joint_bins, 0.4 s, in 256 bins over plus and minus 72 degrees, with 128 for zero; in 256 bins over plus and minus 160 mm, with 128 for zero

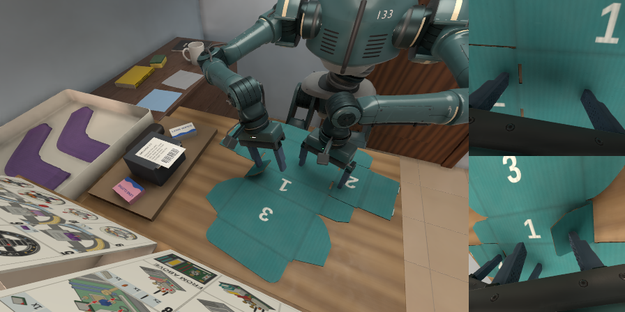R joints 72 35 -66 86 -94 84 -122, 531 -114 55, 6 36 -93, -17 -92 -36, 65. L joints 84 16 -90 86 -96 88 -130, 473 18 15, 1 0 -100, -34 -94 0, 109. Torso joints 360. Base. Camera 934 -8 526, -61 -32 -73, -41 91 -5

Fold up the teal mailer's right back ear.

130 126 126 129 126 132 135 185 128 128 128 128 128 128 128 255 129 128 128 128
